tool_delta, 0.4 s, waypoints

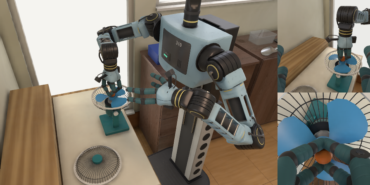R -116 660 898, 1 100 0, -77 0 63, 0, tips 19 -3 129, 19 4 130, -19 3 129, -19 -4 129. L 23 459 660, -77 15 62, 63 4 77, 112, tips 19 66 131, 19 -66 131, -19 -66 131, -19 66 131. Base. Camera 883, 1 59 81, 100 -2 0

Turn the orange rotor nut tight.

R500500499500501517518t499485502i500514501m500515503r500485503 L500500500 B500500500
